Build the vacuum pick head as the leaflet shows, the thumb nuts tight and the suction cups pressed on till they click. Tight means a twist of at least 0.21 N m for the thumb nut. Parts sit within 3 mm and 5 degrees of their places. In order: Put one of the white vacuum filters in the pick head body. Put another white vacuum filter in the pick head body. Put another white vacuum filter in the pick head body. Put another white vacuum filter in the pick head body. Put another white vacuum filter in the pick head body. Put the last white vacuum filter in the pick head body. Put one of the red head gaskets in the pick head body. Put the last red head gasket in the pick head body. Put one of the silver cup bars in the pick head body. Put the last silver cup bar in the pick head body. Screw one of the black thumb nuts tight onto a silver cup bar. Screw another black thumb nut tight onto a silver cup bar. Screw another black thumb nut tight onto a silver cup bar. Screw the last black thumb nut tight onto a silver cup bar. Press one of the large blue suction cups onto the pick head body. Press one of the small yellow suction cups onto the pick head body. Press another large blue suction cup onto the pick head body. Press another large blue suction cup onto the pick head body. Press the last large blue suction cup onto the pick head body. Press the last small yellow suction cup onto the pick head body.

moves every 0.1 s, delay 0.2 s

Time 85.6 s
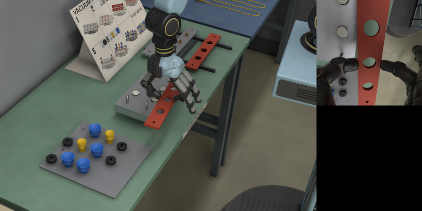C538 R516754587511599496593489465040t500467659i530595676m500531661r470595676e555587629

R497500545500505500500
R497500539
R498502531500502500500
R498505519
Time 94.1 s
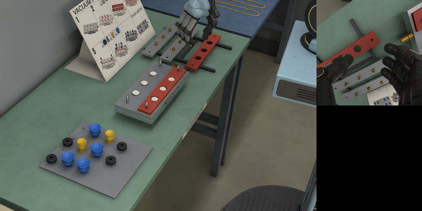C538 R547752683495600497411494454061t500455676i530539678m500539678r470539678e589578655

R516504533500531498500t500501500
R515514531501532499500
R513525527501531499500e482520514
R509532518500526499500e478525516
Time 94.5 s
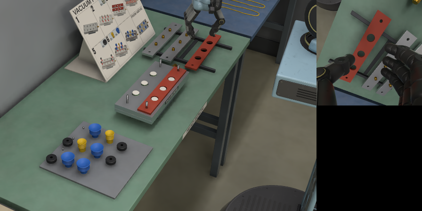C538 R554754698496600500400496501059t500458676i530540678m500539678r470539678e588580657

R504533510500521499500e480525515
R502526503501514499500
R501517500501507500500
R500508499501503500500
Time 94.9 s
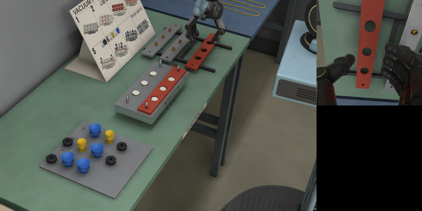C538 R558767705498600500407498538059t500458676i530540678m500540678r470540678e581590664

hold
hold
hold
R501506500
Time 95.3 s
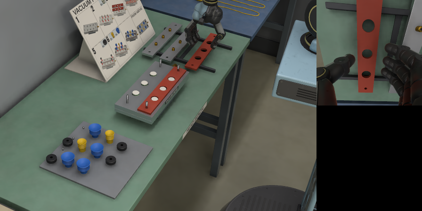C538 R558770705498600501409498542059t500458676i530540678m500540678r470540678e578593666

R502512500
R503516500
R502517500
R501513500
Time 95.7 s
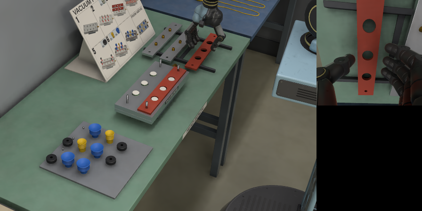C538 R558774705498600501409498542059t500458676i530540678m500540678r470540678e577595667

R501509500
R501504500
hold
R500500500
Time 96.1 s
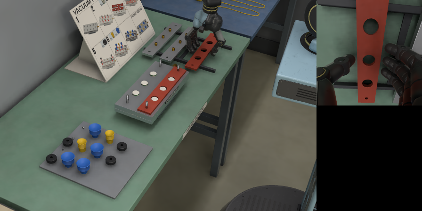C538 R559779705498600501409498542059t500458676i530540678m500540678r470540678e577600671

hold
Rt500501500i500499500m500499500r500498500
Rt500505500i500495500m500495500r500495500
Rt500508500i500492500m500492500r500492500
Rt500511500i500490500m500490500r500495500
Rt500505500i500495500m500495500r500495500
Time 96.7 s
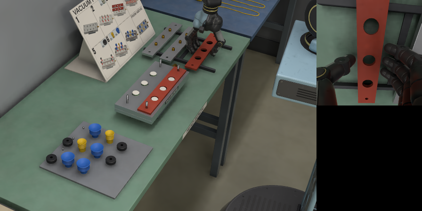C538 R559779705498600501409497542055t500460676i530537678m500537678r470537678e577600671

Rt500502500i500499500m500499500r500499500
R500500500t500507498i500498499m500498499r500496499
Rt500512496i500495498m500495498r500494498
Rt500514496i500493498m500493498r500493498
Ri500492499m500492499r500492499
Rt500513497
hold
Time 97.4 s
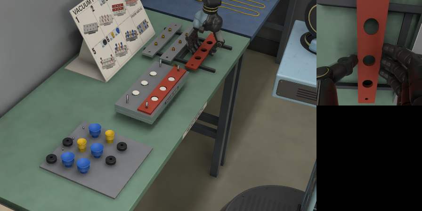C538 R559779705498600501409497542044t500465675i530533678m500533678r470533678e577600671

Rr500493498
R500499500
R500495500
R500489500
R500480500
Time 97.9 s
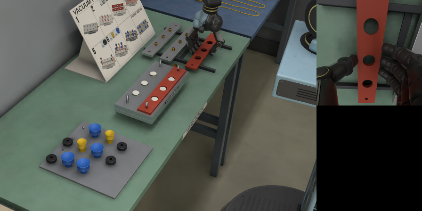C538 R559779705498600501409497542044t500465675i530532678m500532678r470532678e577600671

R500472499
R500463499
R499457498
R490460487
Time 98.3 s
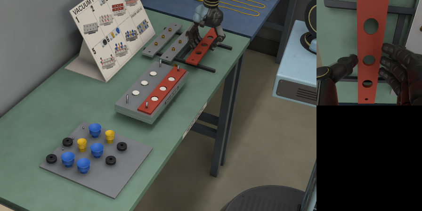C538 R558771705498600502409497542044t500465675i530532678m500532678r470532678e579594667

R480469474
R472483464
R469495458
R468500457
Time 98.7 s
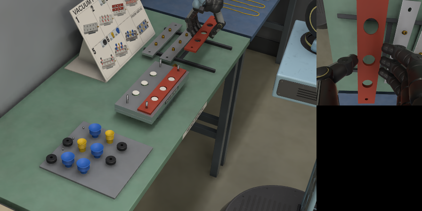C538 R553753697497600502409497542044t500465675i530532678m500532678r470532678e579580650

R467500457
R468499457
R468499457500501501500
R468500457
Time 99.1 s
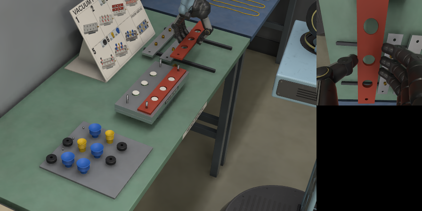C538 R540753681498600502409497542044t500465675i530532678m500532678r470532678e571579640

R468500457
R467499457e481502464
R468499457
R468500457
